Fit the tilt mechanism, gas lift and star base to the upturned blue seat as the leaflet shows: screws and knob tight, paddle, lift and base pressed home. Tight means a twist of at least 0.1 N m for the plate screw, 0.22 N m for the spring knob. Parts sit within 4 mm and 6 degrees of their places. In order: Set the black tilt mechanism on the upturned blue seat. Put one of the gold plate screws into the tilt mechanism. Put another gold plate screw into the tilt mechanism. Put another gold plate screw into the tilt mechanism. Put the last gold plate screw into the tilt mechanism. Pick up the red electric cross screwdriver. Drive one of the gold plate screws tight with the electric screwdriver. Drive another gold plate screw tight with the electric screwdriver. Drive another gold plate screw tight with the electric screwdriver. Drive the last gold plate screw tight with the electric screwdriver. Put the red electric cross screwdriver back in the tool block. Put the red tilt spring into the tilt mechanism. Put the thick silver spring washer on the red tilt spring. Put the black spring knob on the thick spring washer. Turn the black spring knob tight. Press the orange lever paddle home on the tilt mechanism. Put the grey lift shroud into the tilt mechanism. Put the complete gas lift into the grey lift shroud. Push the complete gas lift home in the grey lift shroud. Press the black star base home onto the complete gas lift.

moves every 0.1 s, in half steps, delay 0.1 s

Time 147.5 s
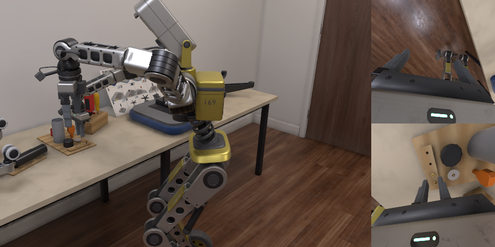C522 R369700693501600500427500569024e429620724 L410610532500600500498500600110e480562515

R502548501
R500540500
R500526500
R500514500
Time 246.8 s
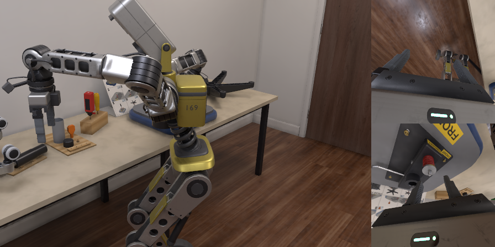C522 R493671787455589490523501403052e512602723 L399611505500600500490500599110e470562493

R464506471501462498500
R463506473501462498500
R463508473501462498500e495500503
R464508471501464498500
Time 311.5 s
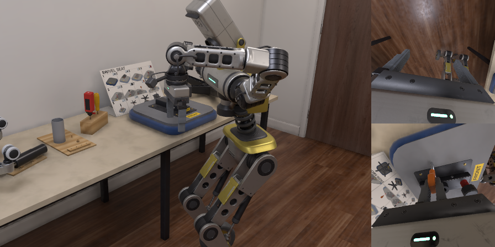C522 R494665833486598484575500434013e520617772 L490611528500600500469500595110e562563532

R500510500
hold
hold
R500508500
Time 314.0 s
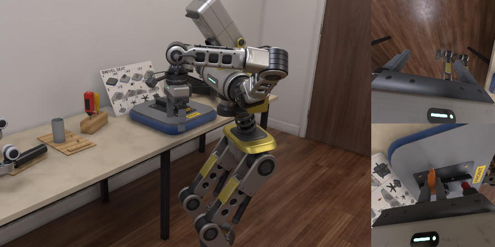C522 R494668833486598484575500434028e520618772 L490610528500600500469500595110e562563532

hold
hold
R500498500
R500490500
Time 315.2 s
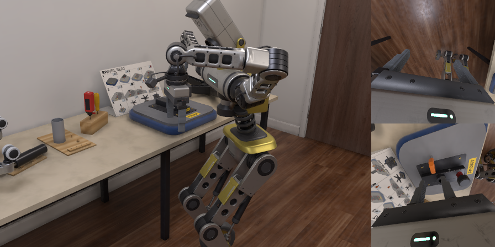C522 R494647833486598484574500433038e516609772 L490611528500600500469500595110e562563532

R500496500
hold
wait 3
R497502500
hold
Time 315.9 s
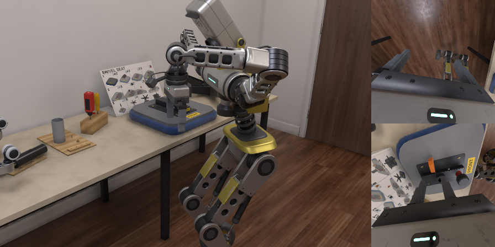C522 R494646833486598484574500433038e515608772 L490611528500600500469500595110e562563532

R496504499
R496506499
R493506499
R491506498
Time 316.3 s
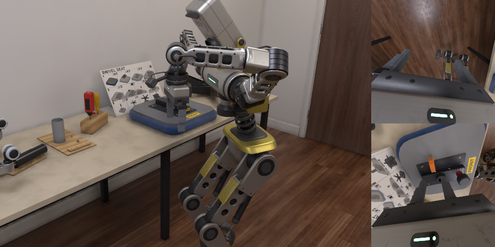C522 R493647833486598484574500433038e515609772 L490611528500600500469500595110e562563532

R489508498500498500500
R487510497
R484510497
R483512496500498500500
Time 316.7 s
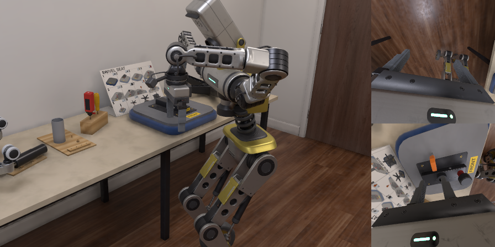C522 R490649832486598484575500434038e514611772 L490611528500600500469500595110e562563532

R480512496
R478512494500498500500
R475512492500498500500
R473514492500496500500
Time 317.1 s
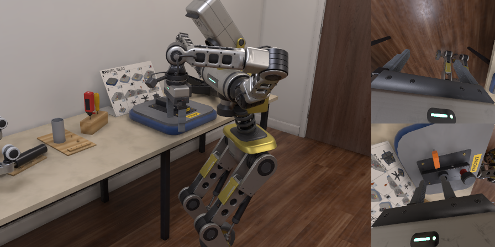C522 R486652831487598484576500435038e512613771 L490611528500600500469500595110e562563532

R468514491
R465512488500496503500
R464512487500494503500
R459512486500494503500e483512496
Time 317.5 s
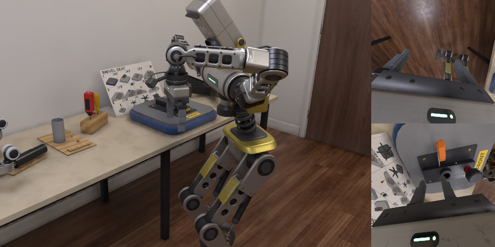C522 R479655828486598484578500438038e510616771 L490611528500600500469500595110e562563532

R455510485500494503500e477512493
R452508482500494503500e477510496
R450508481500494503500e481510494
R447504478500492503500e481508491
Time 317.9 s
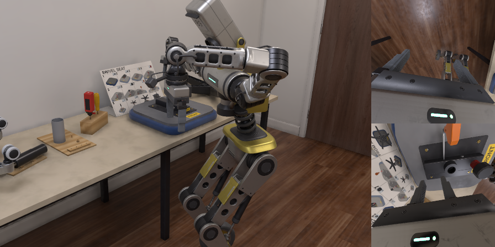C522 R469657825486598483581502441038e505618769 L490611528500600500469500595110e562563532

R446504474500492503500e481508494
R443502474502490504500e480508493
R441502470502490504500e477510493
R439502466500488503500e478504492
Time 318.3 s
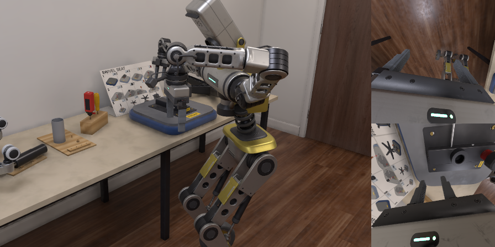C522 R456658819485597483585504447038e501620768 L490611528500600500469500595110e562563532

R439502463499486504500e477504490
R440502459499486504500e477506490
R438502452499484504500e477508490
R438502449499482504500e474506491
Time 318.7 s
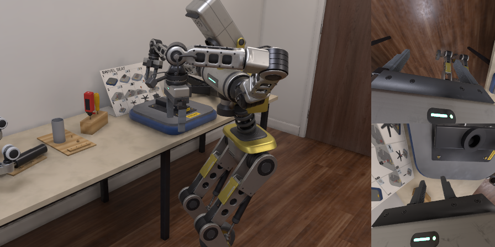C522 R443658810485597482590506457038e496621765 L490611528500600500469500595110e562562532

R437500445497480503500
R438500441497480503500
R440498438499480504500
R441496433499478504500e475504486
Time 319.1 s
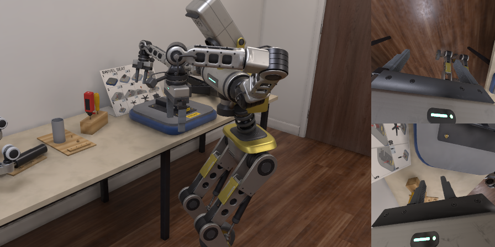C522 R429658797486597478595507470038e490622762 L490611528500600500469500595110e562563532

R443492432497478503500e475494486
R446490432499480502500e471492485
R448492431500480503500e473496485
R451492428500478503500e473496485
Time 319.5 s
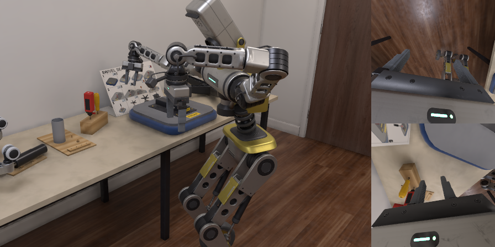C522 R417657782488596476599509486038e483621759 L490611528500600500469500595110e562562532

R455492427502480501500e472492486
R458492426503480500500e472490484
R461492426503480500500e473490482
R464490429503482500500e472490481
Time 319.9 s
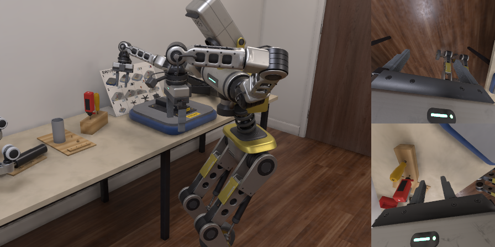C522 R408655765491597476600509502038e478619755 L490611528500600500469500595110e562562532

R467490429503482500500e476486482
R471488433506482500500e473484482
R476488437506484500500e478484483
R479486439506484500500e478482483
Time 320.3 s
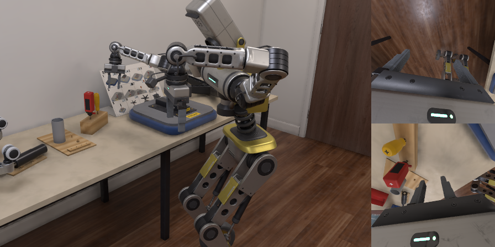C522 R401652750495598479598509517038e472616751 L490611528500600500469500595110e562563532

R482486445508484499500e482480484
R484486449508486499500e482478484
R487484454507488501500e485480487
R491484458506488500500e485480487
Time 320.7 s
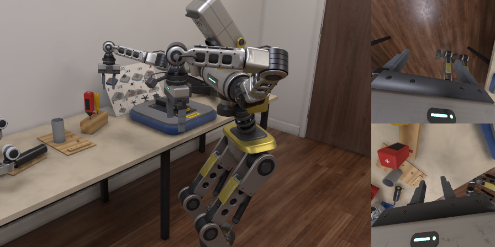C522 R397649738498599484596507528038e468612748 L490611528500600500469500595110e562562532

R493486462507490498500e488480487
R495488466508492499500e488480490
R495488469508492499500e492480491
R497488473507492501500e491480492
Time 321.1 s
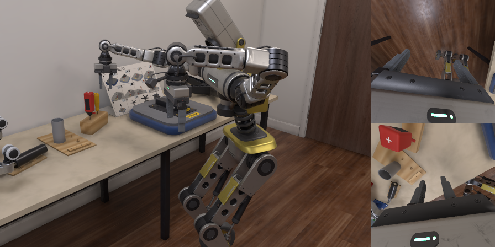C522 R396646730499599490593505535038e466607745 L490611528500600500469500595110e562563532

R497488479506492500500e494482492 Le500496500
R499490483507494498500e494484489
R500492484506496500500e497486495
R499492486506496500500e495482493
